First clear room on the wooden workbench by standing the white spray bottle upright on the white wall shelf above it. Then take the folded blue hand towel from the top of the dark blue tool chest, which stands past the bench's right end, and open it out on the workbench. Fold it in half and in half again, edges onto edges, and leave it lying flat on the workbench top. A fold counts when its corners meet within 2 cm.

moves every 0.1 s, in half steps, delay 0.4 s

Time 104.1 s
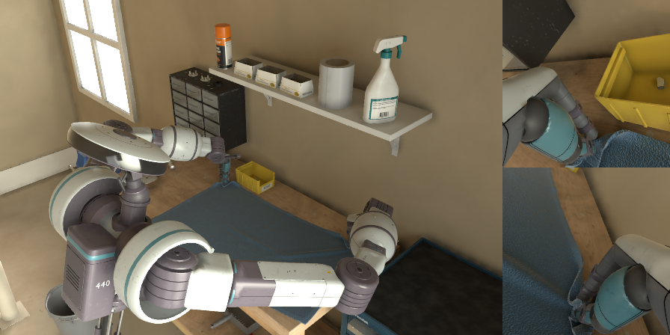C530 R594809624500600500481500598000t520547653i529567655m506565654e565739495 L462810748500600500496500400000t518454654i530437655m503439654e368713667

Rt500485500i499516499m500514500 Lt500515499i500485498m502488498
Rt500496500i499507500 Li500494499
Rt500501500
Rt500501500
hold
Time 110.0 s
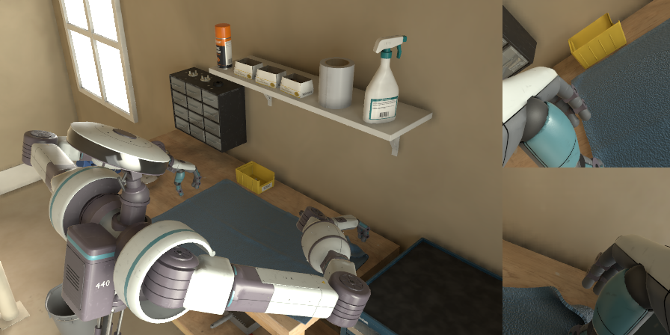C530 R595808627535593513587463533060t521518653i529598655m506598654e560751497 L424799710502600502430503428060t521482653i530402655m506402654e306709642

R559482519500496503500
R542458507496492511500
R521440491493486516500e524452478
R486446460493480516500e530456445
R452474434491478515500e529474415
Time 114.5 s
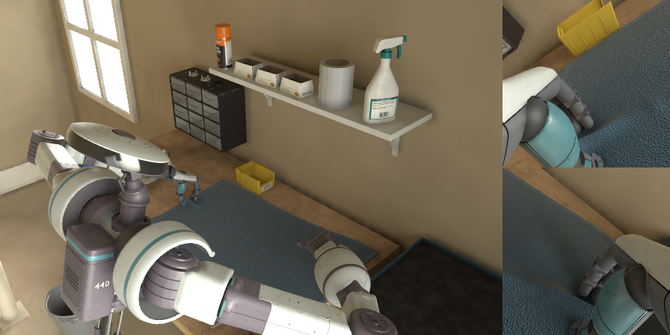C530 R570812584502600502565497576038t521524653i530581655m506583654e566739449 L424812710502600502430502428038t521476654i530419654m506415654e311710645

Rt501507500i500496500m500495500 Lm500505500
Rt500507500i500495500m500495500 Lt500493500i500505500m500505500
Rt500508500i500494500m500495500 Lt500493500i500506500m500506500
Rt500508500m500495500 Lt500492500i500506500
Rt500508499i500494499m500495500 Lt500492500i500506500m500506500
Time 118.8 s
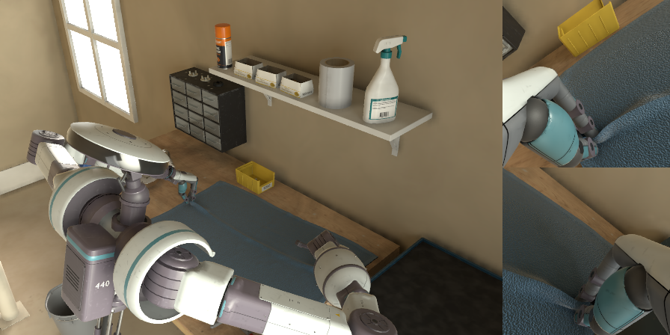C530 R571812584502600503565496576000t522543654i530562655m507560653e566739449 L424812710502600502430503428000t521457654i531438655m505438653e310710645

R474410467494502505500e507454484 L485408484497502505500
R470406465492504506500e507452484 L481404482495502507500
R465410464491504508500 L481408479494500505500
R464408459491504508500 L478408479494500505500
R463408458491504508500 L475410479494500505500e478502476
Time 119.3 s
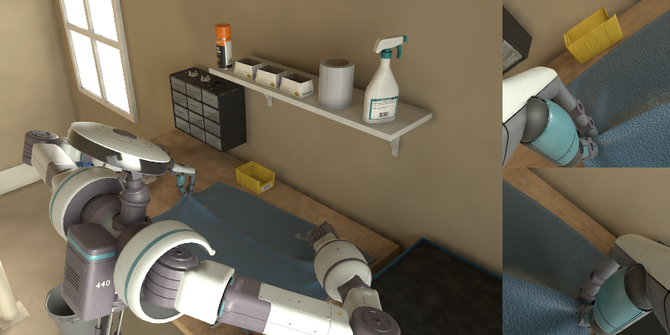C530 R567797580500600501566499575000t522542654i530562655m507560653e567731445 L422798708501600500430500428000t521457654i531438655m505438653e304709640

R462410456489504509500e501456486 L476410476495502507500e479506481
R462410456489504509500e501454489 L476410476493502508500
R460408457489504509500 L474408475492502506500
R455420454489504509500 L469420471491502508500
R453420451488504510500 L466422471493502508500
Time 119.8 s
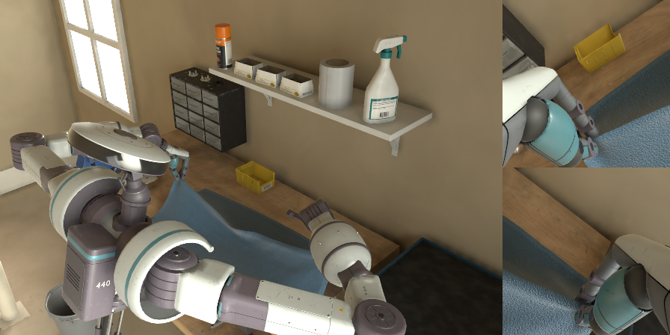C530 R559776572495600496568507573000t522542654i530562655m507560653e567723441 L417777703497600497430495429000t521457654i531438655m505438653e298708635

R449424446487504513500 L464424468492502509500
R445430444486504514500 L460428463492502509500
R445432444486504514500e499464493 L459432461489504509500
R441440443487504513500e497464493 L456442461490504510500
R441450443487504513500e496466488 L455452460492502509500
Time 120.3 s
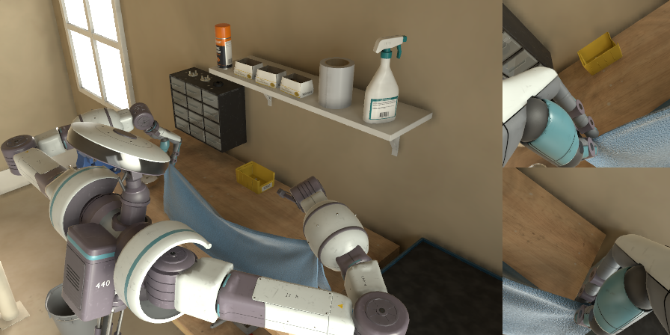C530 R548755560488599488570517570000t521542654i530561655m507560653e567713437 L410755697492599492429488431000t521457654i531438655m505438653e294709631

R442470444488502510500 L456468461493500508500
R449482449489502509500 L460482463492500506500
R461496462 L469496471
R476502476495500507500 L479502481495500504500e491512489
R488504489 L490504490i497523489
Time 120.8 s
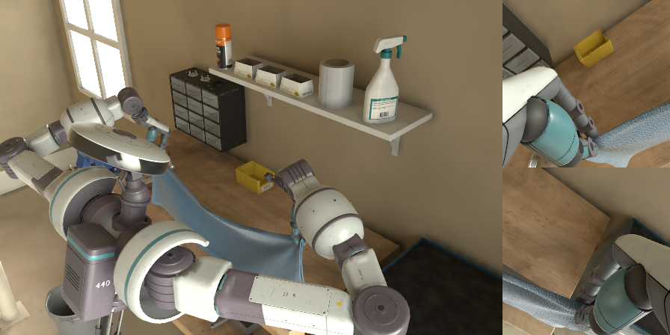C530 R533739546477595480569531565000t521542654i530561655m507560653e566705434 L399740687484598486428479433000t521457654i531438655m505438653e290710627

hold
hold
hold
Lt505463485
hold
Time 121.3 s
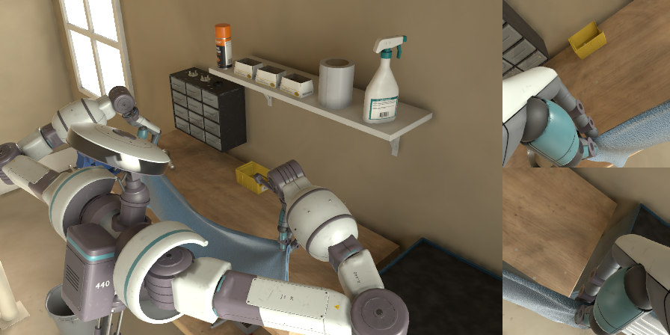C530 R524738537472593475568537563000t521542654i530561655m507559653e565704430 L392738680481597483429475434000t521457654i531438655m505438653e287713623

hold
Lt505463484m501509495
hold
hold
hold
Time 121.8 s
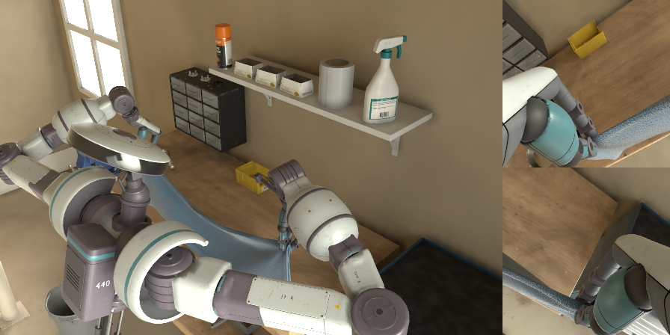C530 R524738537472593475568538563000t521542654i530561655m507559653e565704431 L392738680481597482429474434000t521457654i530438655m505438653e287713623

hold
hold
hold
hold
hold
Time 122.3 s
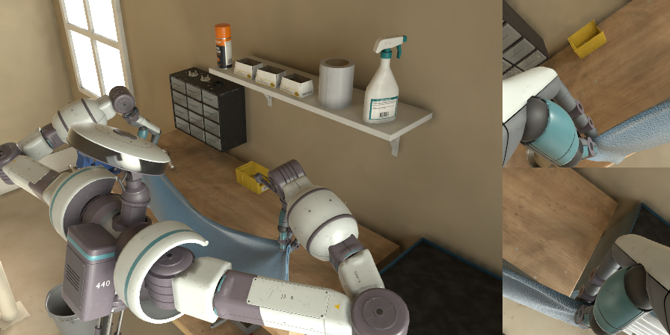C530 R524738537472593475568538563000t521542654i530561655m507559653e565704431 L392738680481597482429474434000t520457654i530438655m505438653e287713623

hold
hold
hold
hold
hold
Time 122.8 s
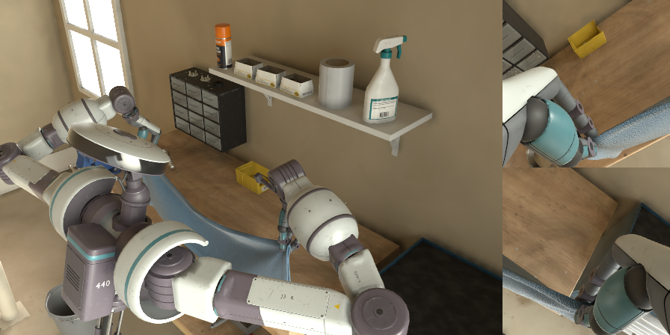C530 R524738537472593475568538563000t521542654i530561655m507559653e565704431 L392738680481597482429474434000t520457654i530438655m505438653e287713623

hold
hold
hold
hold
hold
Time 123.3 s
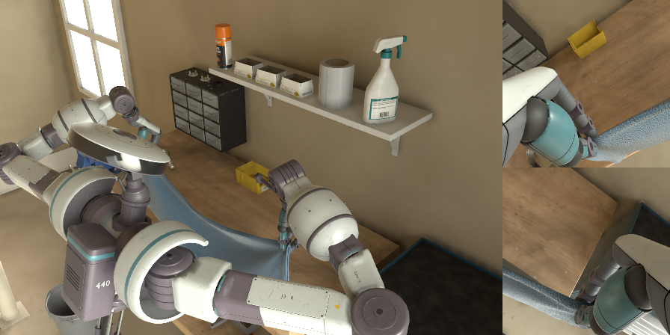C530 R524738537472593475568538563000t521542654i530561655m507559653e565704431 L392738680481597482429474434000t520457654i530438655m505438653e287713623

hold
hold
hold
hold
hold
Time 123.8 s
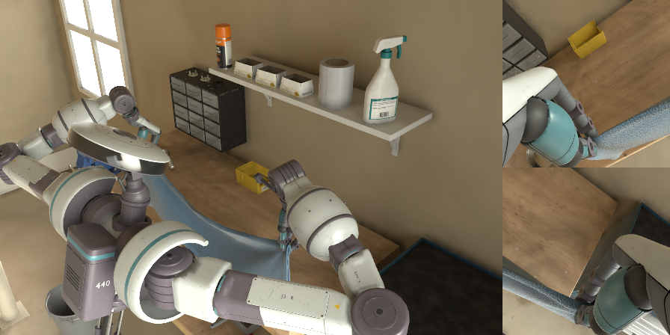C530 R524738537472593475568538563000t521542654i530561655m507559653e565704431 L392738680481597482429474434000t520457654i530438655m505438653e287713623

hold
hold
hold
hold
hold
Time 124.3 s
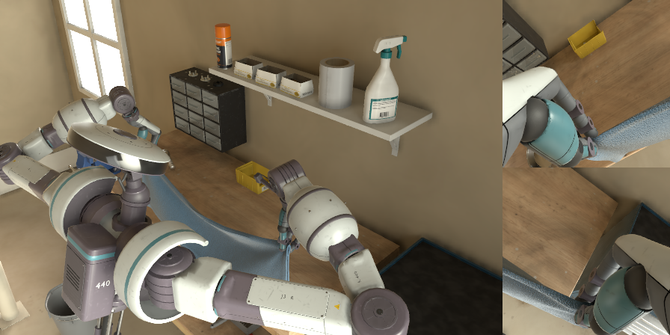C530 R524738537472593475568538563000t521542654i530561655m507559653e565704431 L392738680481597482429474434000t520457654i530438655m505438653e287713623

hold
hold
hold
hold
hold
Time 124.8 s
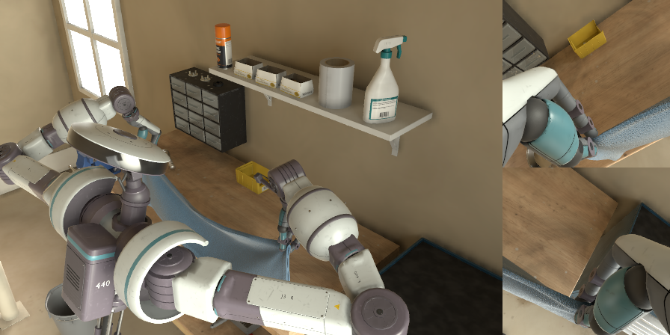C530 R524738537472593475568538563000t521542654i530561655m507559653e565704431 L392738680481597482429474434000t520457654i530438655m505438653e287713623

hold
hold
hold
hold
hold
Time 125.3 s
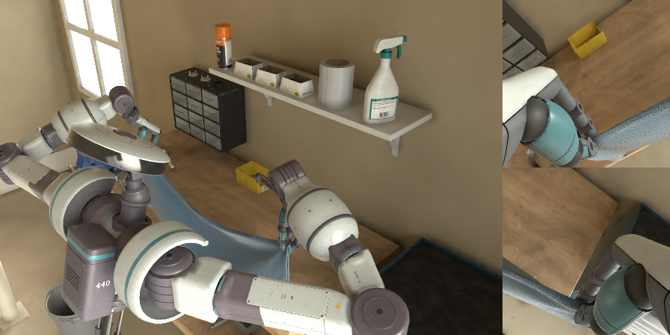C530 R524738537472593475568538563000t521542654i530561655m507559653e565704431 L392738680481597482429474434000t520457654i530438655m505438653e287713623

hold
R502508506 L502508506
R506518513 L506518513
R514536527 L514534527
R525548537 L526548538498502501500
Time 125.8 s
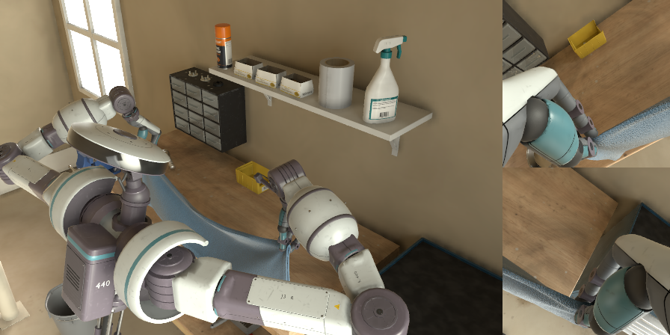C530 R524738537472593475568538563000t521542654i530561655m507559653e565704431 L392738680481597482429474434000t520457654i530438655m505438653e287713623

R535562546498500501500 L536562548498502504500
R543570553498500501500 L544570554498500504500
R550574555497500503500e508528535 L550572555497500505500
R552572555 L554572554495500504500
R553572553498500501500 L553572553497500503500
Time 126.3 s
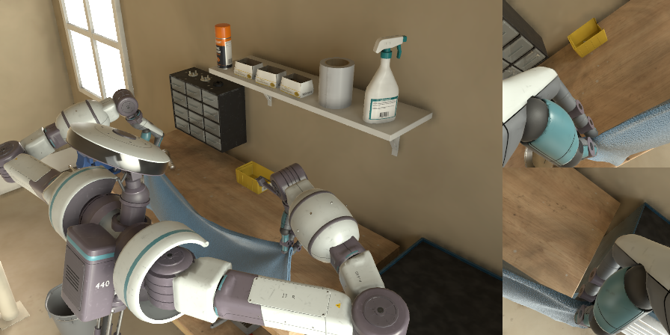C530 R526744541472593474568538563000t521542654i530561655m507559653e566707434 L394744684481596482429473435000t520457654i530438655m505438653e289711625

R551574551498500501500 L553574553498500504500m502509496
R553574550498500501500 L553574550498500504500
R553574550498500501500 L556574550498500504500
R555576548498500501500e503528536 L553576550495500504500
R553576550500500503500e503526539 L553574550497500503500e575494548
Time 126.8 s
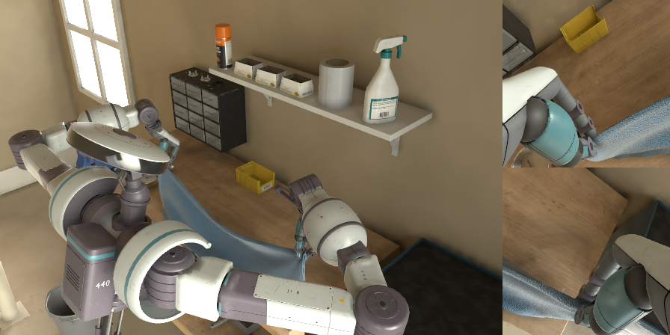C530 R538762555470591472567541562000t521542654i530561655m507559653e569715443 L406762698477595478430468436000t520457654i530438655m505438653e301707638

R554574551e501526540 L553574550498500504500
R554572551500500500500 L554570551498500504500
R554572551500500500500 L556572550
R553574550498500501500 L553572550500500503500
R551568547 L549568548500500503500
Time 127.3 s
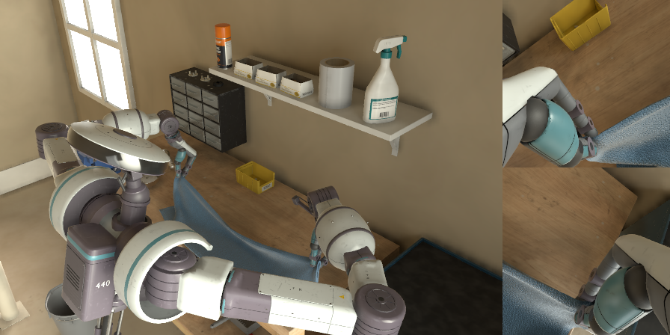C530 R552780567467589469566545561000t521542654i530561655m507559653e570722453 L420781710473593474432462437000t521457654i530438655m506438653e319705651

R545560543500500500500 L545560543498500501500
R537548537 L536548532498500501500
R529538526e497510528 L527536524
R518522516 L518522516
R510512510 L509514508
